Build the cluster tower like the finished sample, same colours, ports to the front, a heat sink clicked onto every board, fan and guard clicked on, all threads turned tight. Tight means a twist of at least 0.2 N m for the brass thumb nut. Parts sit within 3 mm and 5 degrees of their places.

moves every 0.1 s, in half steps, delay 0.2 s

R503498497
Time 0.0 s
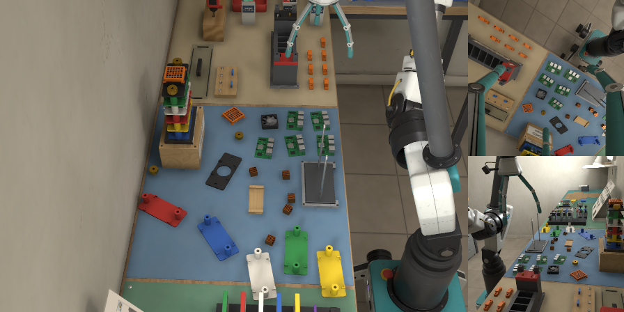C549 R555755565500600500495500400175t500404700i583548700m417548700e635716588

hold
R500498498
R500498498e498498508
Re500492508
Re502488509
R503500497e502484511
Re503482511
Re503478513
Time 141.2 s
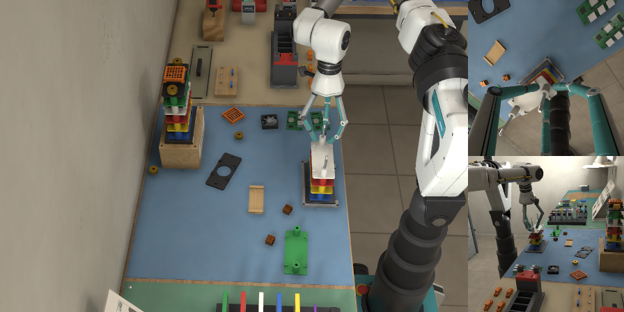C549 R556789508500598479596506527029t500479699i519511699m482510699e595717602

R501418496
R499394494t500497500i503502500m497502500
R489388477502504499500
R478400456503508497500t500497500e430446473
R459442424505516495500e386440452
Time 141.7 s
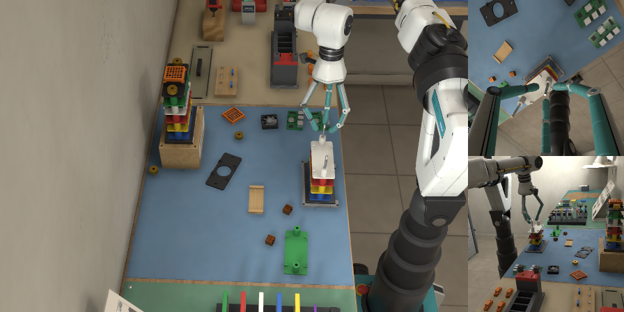C549 R555775508499598479596506526033t500477699i520512699m480511699e594714602

R443484402507522496500
R436522390509528496500
R435544387509532496500
R436556390509534496500
R439562393509536496500e383490398
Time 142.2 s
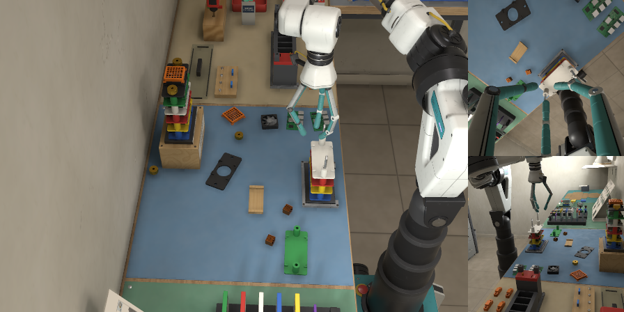C549 R546767494500599484599502515037t500475699i522512699m479512699e569702590

R440568397509538496500e395496390
R444574400509540498500
R445578402511540498500
R447582405511538498500
R448588409508536500500
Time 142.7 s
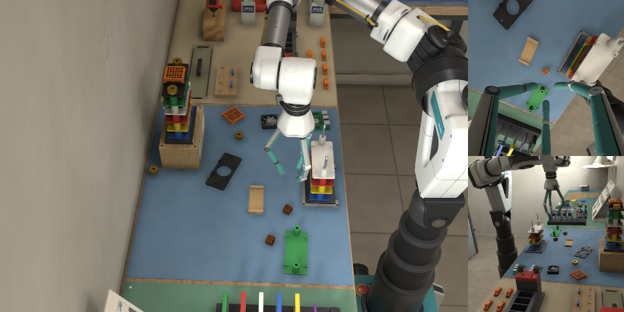C549 R531783470501600492599498485037t500475699i522512699m479512699e541699565

R452594416508532500500
R458600426506530501500
R466600438506526501500
R477586457503518503500e477542441
R488568474501510502500
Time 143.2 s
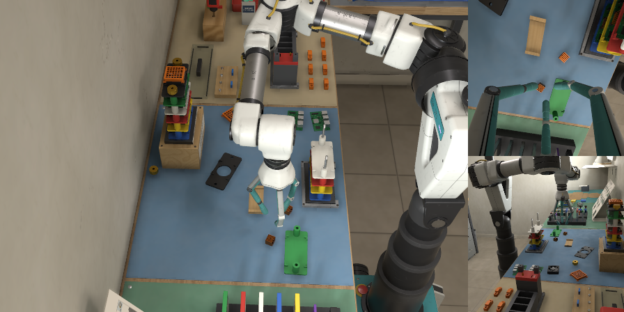C549 R520803453501600499592498461037t500475699i522512699m479512699e526707541

R497538489
R499518496
hold
hold
hold
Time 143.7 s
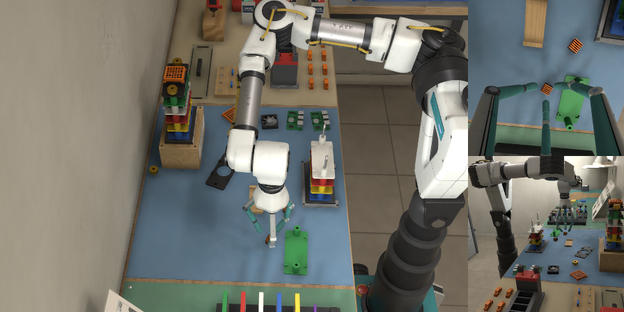C549 R517814449500600500589500455037t500475699i522512699m479512699e523714533

R505508497
R505520497502500500500
R505528497
R502528499
R502518499
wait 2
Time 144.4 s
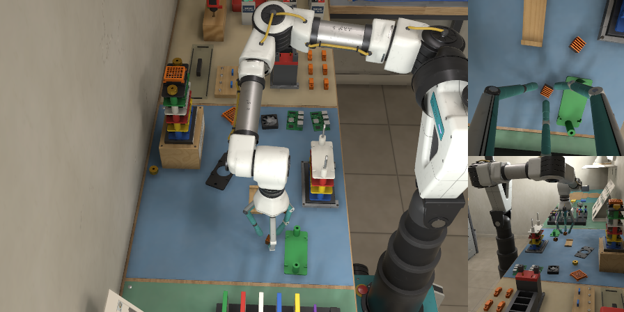C549 R517818448500600501589500455037t500475699i522512699m479512699e522716531

hold
Rt500505500i496498500m504498500
hold
Rt500505500i496498500m504498500
Rt500504500i496498500m503498500
Rt500504500i496498500m503498500
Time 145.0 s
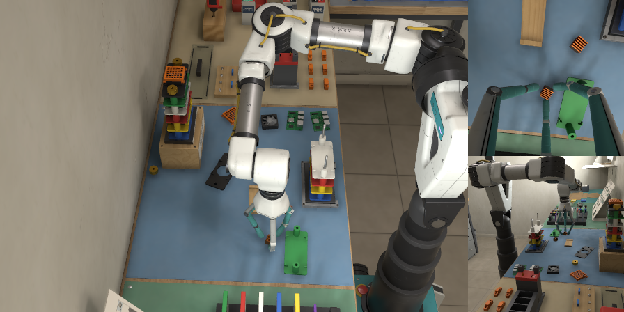C549 R518820449500600501589500455030t500479699i519511699m482511699e522717531

Rt500504500i496498500m504498500
Rt500504500i501500500m499500500
Rt500504500i501500500m499501500
Rt500501500i498499500m502499500
Rt500504499i492496498m508496498
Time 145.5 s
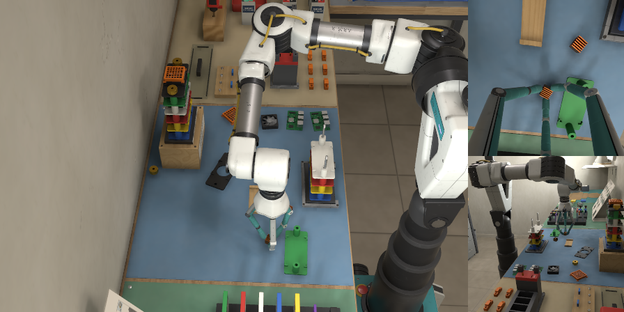C549 R518820449500600501589500455021t500485699i516509700m484509700e522717531

Rt500508496i486492495m514492495
Rt500511496i483491494m517491494
hold
Ri484492494
hold
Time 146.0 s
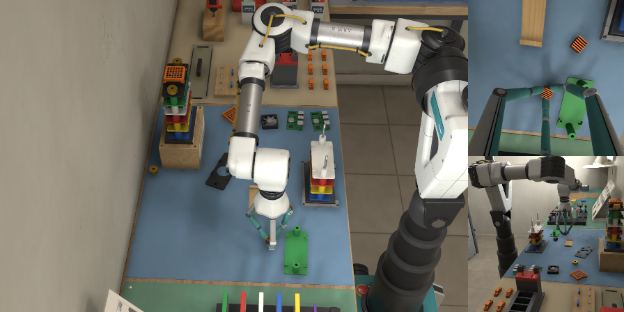C549 R518820449500600501589500455016t500489698i514507699m486507699e522717531

hold
R504482507
R507466522
R511458556500498500500
R519462593500494500500
R522472621500492500500
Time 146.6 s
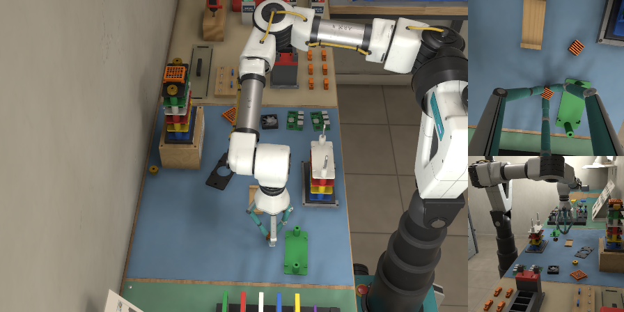C549 R518817451500600501589500455015t500489698i514507699m486507699e523715533

R526478632500490498500e561480632
R525484634500490498500e571486630
R525486634501488496500e580488628
R525486634500486498500e593494625
R527490634500486498500e604498624
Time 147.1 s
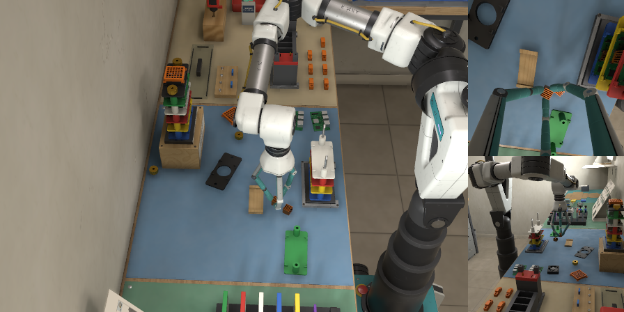C549 R523811476500600500592499461015t500489698i514507699m486507699e533711557

R527492634500486498500t500508497i483493494m517493494
R525494634502486499500
R525496634503486497500
R525496634500484498500
R525498636500486498500
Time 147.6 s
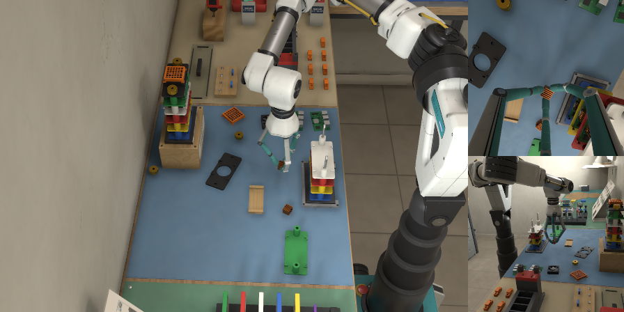C549 R528810506502600500596498471015t500489698i514507699m486507699e555710582

R527500634500486498500
R527502634502488499500
R526504632500488498500
R524508629500490498500
R524512623500490498500
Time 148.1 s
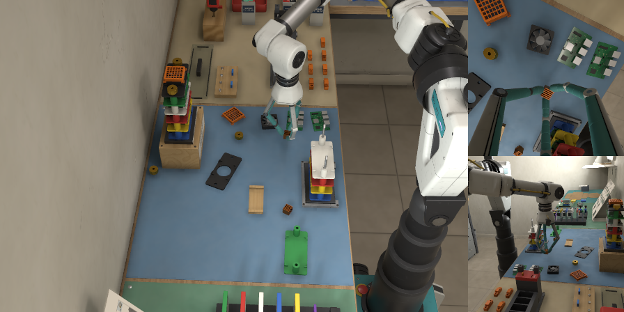C549 R533810532503600499598497480015t500489698i514507699m486507699e585715599

R519520599
R514522571
R508516537
hold
hold
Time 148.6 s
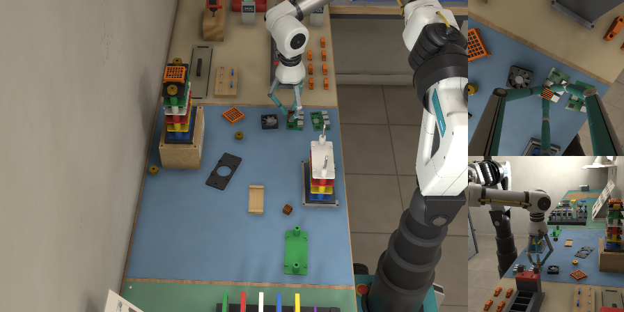C549 R538814556504600499599496486015t500489698i514507699m486507699e607720604

R502498499502500500500
hold
hold
R503508497
R503516495500498498500t500507498i482494493m518493493
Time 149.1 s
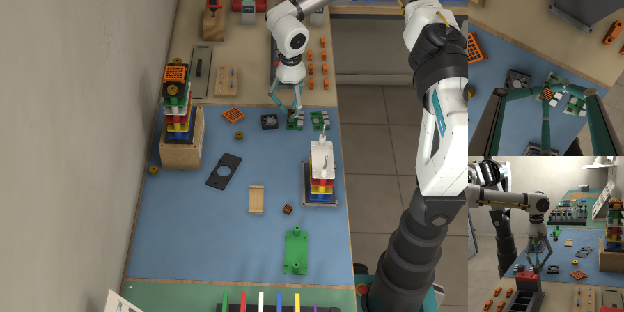C549 R539815559504600500599496486015t500489698i514507699m486507699e609720604

R503522495
R503518497
hold
R502502499
hold
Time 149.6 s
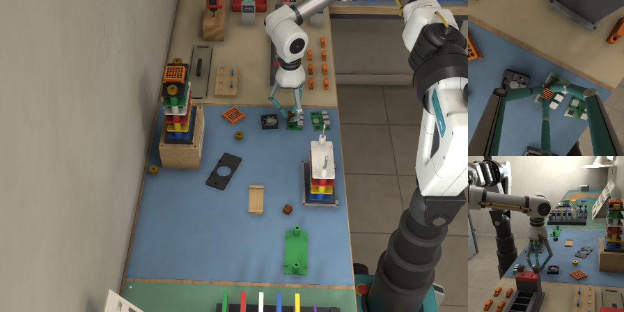C549 R539819558505600500599495487015t500489698i514507699m486507699e607721604

hold
Rt500504499i491497497m509497497
Rt500499500i500500501m500500501
Ri501500500m499500500
Rt500498500i501501500m499501500
Rt500498500i501501499m499501499
Rt500497500i502501500m498501500
Rt500497500i502502500m498502500
Rt500496500i501501500
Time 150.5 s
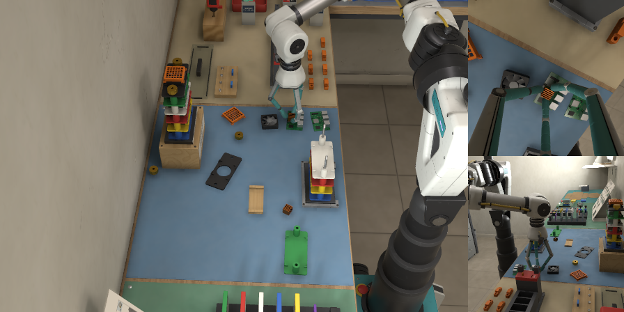C549 R539819558505600500599495487020t500487698i516509699m484508699e607721604

Rt500496501
Rt500497501
Rt500498501i501501500
hold
Rt500499500
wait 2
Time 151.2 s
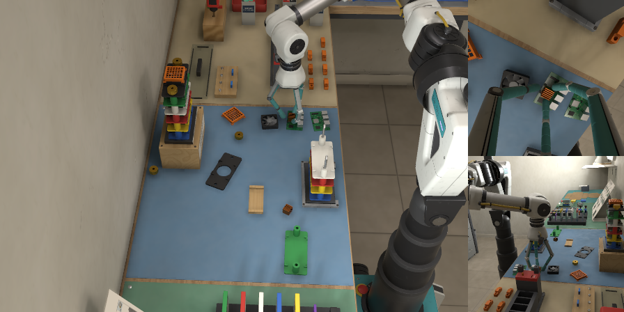C549 R539819558505600500599495487029t500479699i518511699m482510699e607721604

hold
R505488497499500504500
R507480498501500506500
R509472498500500508500
R509474498500500508500
R507482498
R505490497
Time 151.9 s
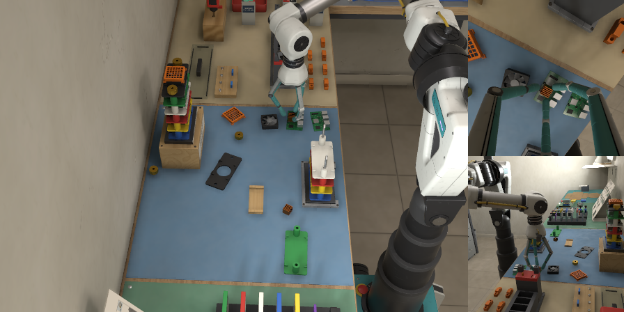C549 R540816558502600500599498487029t500479699i518511699m482510699e610721604

hold
hold
Rt500502500i498499500m502499500
Rt500505500i496498500m504498500
Ri496498500m504498500
Rt500505500i496498500m504498500
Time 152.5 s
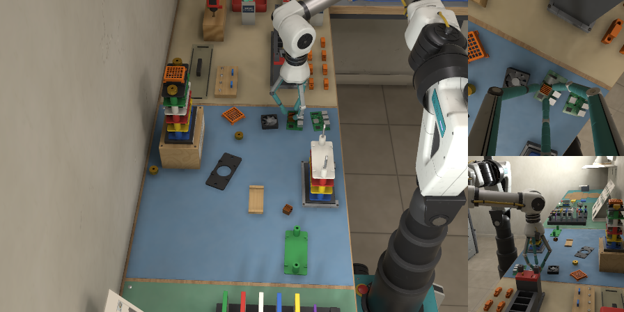C549 R540815558500600500599500487026t500481699i517510699m483510699e613721604

Rt500505500i496498500m504498500
Rt500505500i496498500m504498500
Rt500505500i496498500m504498500
Rt500505500i496497500m504498500
Rt500505500i496497500m504498500
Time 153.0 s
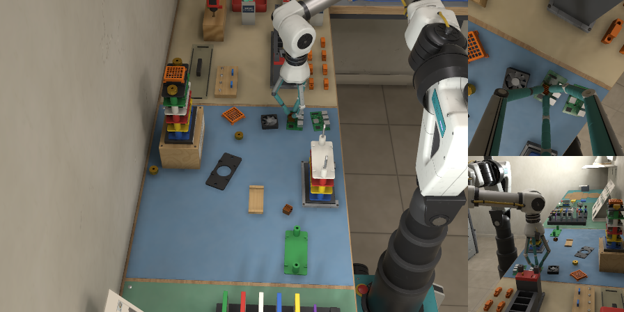C549 R540815558500600500599500487011t500489699i511507699m489506699e613721604

Rt500505500i496498500m504497500
Rt500504500i496498500m504497500
Ri496497500m504497500
R500498498t500504499i497497499m504497499
R500506498t500506498i494496497m507496497
R500514498t500507498
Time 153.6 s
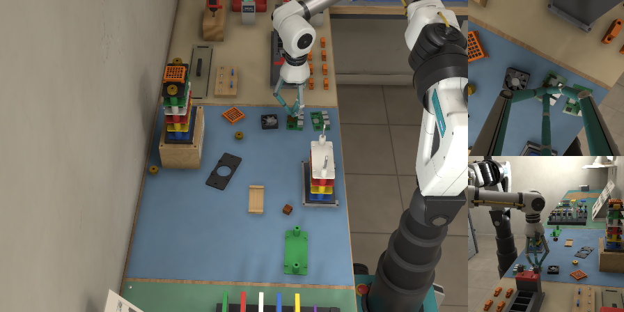C549 R540815558500600500599500487000t500495700i506504700m494504700e613721604

R503520497i494496497
R503522497t500508497i491494496m509494496
R504530499t500514494i483489492m517489492
R504536499t500518493i478487490m521486490
R504536499t500517493m521486490
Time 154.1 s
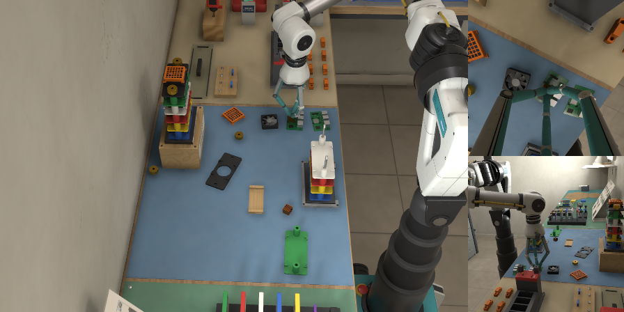C549 R539816558500600500599501487000t500497699i505504699m495504699e612721604

hold
hold
hold
R513522499
R519508496i479487491
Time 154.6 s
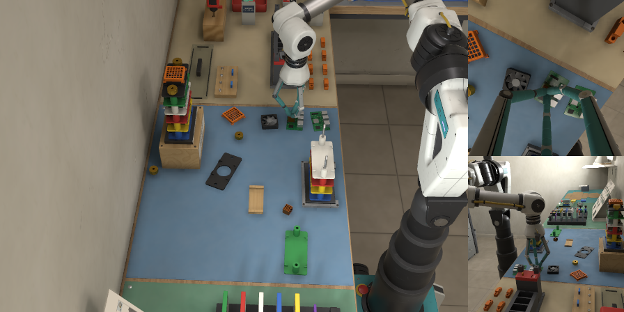C549 R539816558499600500599501487000t500497698i505504698m496504698e612721604

R526494496
R530484495
R522482495
R511484497500502500500i480488490m520487490
R503492497t500503497i492495495m507494495
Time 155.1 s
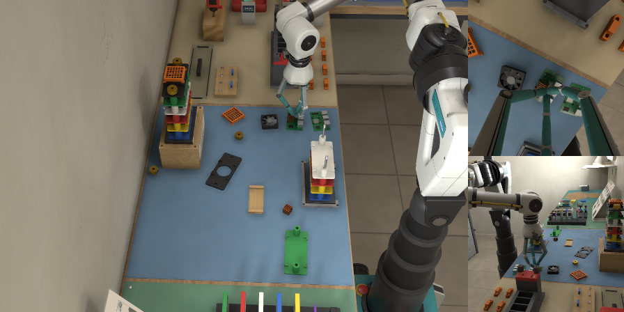C549 R543815558500600500599500487000t500497699i504503699m496504699e615722604

Rt500478501i516508500m484508500
Rt500467501i532518501m468518501
Rt500465501i532519502m468518502
hold
hold
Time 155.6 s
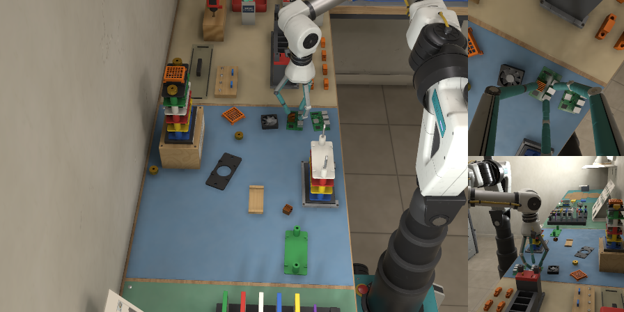C549 R543814558500600500599500486050t500468700i528516700m473516700e616722604

Rm498501500
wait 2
R501508496500498500500
R501518496
R500526498
R500526498502498500500t500503500i498498500m503499500
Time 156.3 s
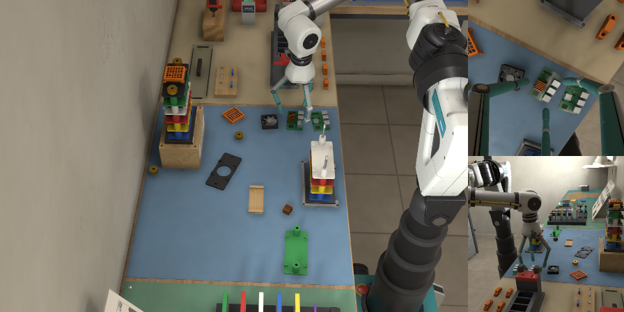C549 R543815557500600500599500487076t500456699i538522699m462522700e616722604

R502520499t500508500i493496500m507496500
Rt500512500i490494500m510494500
R502504499500500500500t500502500i496498500m503498500
R502500499t500503499i493496498m508496498
Rt500505498i489494497m512494497
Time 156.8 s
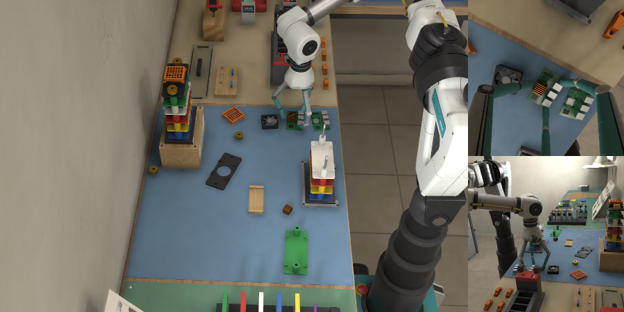C549 R543819557500600500599500488061t500466699i533518700m467518700e614722604

hold
hold
Rt500502500m512496498
Ri489497498
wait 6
R499478494
R495458486
R486432464
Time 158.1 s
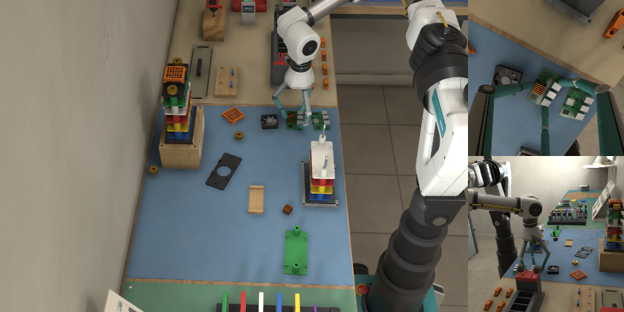C549 R543820558500600500599500488057t500468698i532516699m467516699e614722604

R479416441
R476406422500498500500m512497498
R478404410
R484404406500496500500
R491404403
